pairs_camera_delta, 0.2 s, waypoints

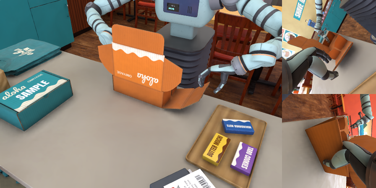R -93 -70 996, -20 96 20, 89 26 -38, 5, tips 13 31 104, 17 49 105, 4 49 105. L 253 -25 788, -30 83 47, 83 47 -31, 39, tips 13 -13 104, 17 -65 105, 3 -65 105. Base. Camera 1373, 1 -80 -60

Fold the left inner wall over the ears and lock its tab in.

R: position x=-1 y=+4 z=+2 rotation rx=-0.4 ry=-0.2 rz=+0.2 grip=-5 thumb thumb_x=+1 thumb_y=+12 thumb_z=-4 index index_x=+0 index_y=-7 index_z=-2 middle middle_x=+0 middle_y=-4 middle_z=-2 | L: position x=+26 y=+26 z=-2 rotation rx=+3.1 ry=+0.7 rz=-0.1 grip=+1 thumb thumb_x=+0 thumb_y=+0 thumb_z=+0 index index_x=+0 index_y=+0 index_z=+0 middle middle_x=+0 middle_y=+0 middle_z=+0 | base forward=+0 left=+0 turn_left=+0.0
